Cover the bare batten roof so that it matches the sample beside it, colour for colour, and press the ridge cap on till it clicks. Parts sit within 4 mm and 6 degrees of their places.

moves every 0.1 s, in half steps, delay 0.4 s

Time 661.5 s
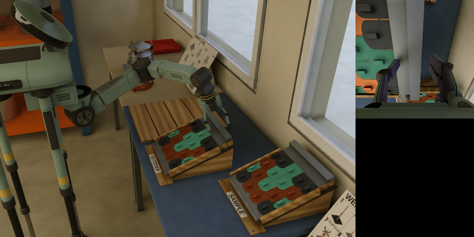C530 R542696578533594510590466527076e458655634

hold
hold
R498494500
R494480499
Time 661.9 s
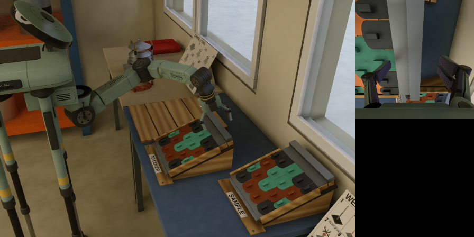C530 R542696578533594510590466527115e458655634

R489464495
R484448490e497488493
R479436485e502494490
R474430478e502484482
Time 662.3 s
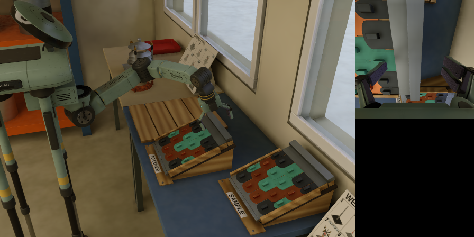C530 R542695578533594510590466527120e458654634

R473426473
R476432472
R480446473
R487458478
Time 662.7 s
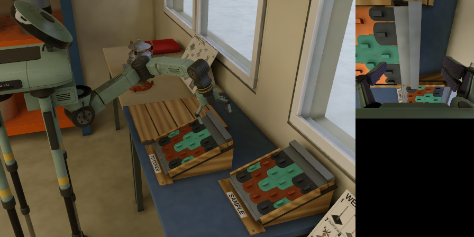C530 R538683576533594510590466527120e458651632

R490470481
R497488487
R501502494
hold
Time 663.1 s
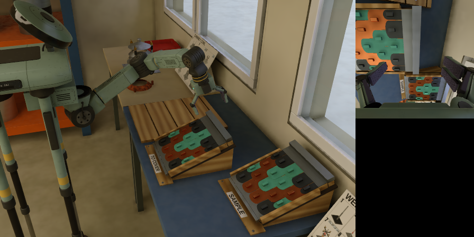C530 R533671571533594510590466527120e457645628

R500502500
hold
hold
hold
